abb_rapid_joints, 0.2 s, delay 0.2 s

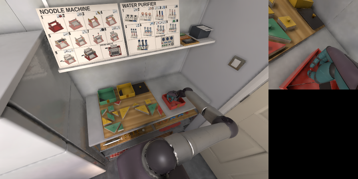R joints 90 94 70 72 -59 42 -51, 476 -406 874, -2 -2 -100, 96 29 -2, 1, tips 15 34 125, 16 57 125, 6 44 69, -10 41 60, -22 40 55. Torso joints 813. Base. Camera 16 123 1698, 63 -23 -74, -34 -94 0
MoveAbsJ [89.9,93.6,69.8,72.4,-59.2,42.0,-50.7], vmax, fine, tool0;
g_MoveTo 1.3;
Set_thumb [15.4,33.8,124.5];
Set_index [16.2,56.6,125.4];
Set_middle [6.2,43.6,68.8];
Set_ring [-9.7,40.9,60.5];
Set_little [-21.7,40.1,55.4];
Set_torso [812.7];
Set_base [0.0,0.0,0.0];

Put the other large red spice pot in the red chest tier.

MoveAbsJ [89.7,94.0,69.6,72.0,-59.3,41.7,-51.0], vmax, fine, tool0;
g_MoveTo 0.0;
Set_thumb [15.4,34.9,124.0];
Set_index [16.2,55.2,124.9];
Set_middle [6.1,43.5,68.5];
Set_ring [-9.7,41.0,60.2];
Set_little [-21.3,39.9,55.7];
Set_base [-0.2,0.2,0.0];
